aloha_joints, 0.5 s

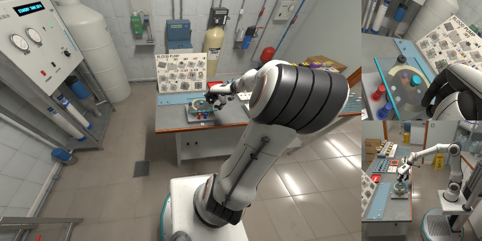R joints 30 12 110 33 60 -111, 587 -135 106, 5 4 -100, 81 58 6, 14, tips 24 42 155, 25 92 157, 9 62 105, -14 57 94, -30 55 85. Torso joints 459. Base. Camera 17 147 671, 63 -7 -77, -11 -99 0
[0.519, 0.202, 1.915, 0.582, 1.041, -1.932, 0.10, 0.024, 0.042, 0.155, 0.025, 0.092, 0.157, 0.009, 0.062, 0.105, -0.014, 0.057, 0.094, -0.030, 0.055, 0.085, 0.459, 0.000, 0.000, 0.000]

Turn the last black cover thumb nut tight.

[0.534, 0.307, 1.775, 0.546, 1.081, -1.920, 0.10, 0.025, 0.041, 0.154, 0.024, 0.091, 0.156, 0.009, 0.062, 0.105, -0.014, 0.057, 0.094, -0.030, 0.056, 0.084, 0.459, 0.000, 0.000, 0.000]
